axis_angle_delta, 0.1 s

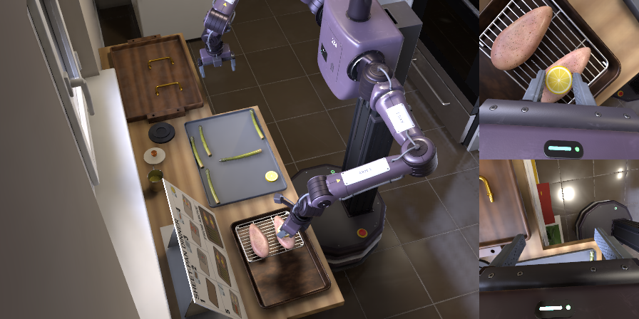R 468 -265 153, -10 -15 -98, -99 5 9, 110. L 422 438 54, 26 -26 -93, -72 -70 0, 42. Base. Camera 803 1324 1592, -16 -61 -78, -96 26 -1

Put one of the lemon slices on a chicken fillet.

right position: 0.0 0.0 0.0; rotation: 1.00 -0.09 0.02 0.1
left position: 0.0 0.0 0.0; rotation: 0.07 -1.00 -0.06 0.1; gripper: 5.4
base: 0.0 0.0 0.0
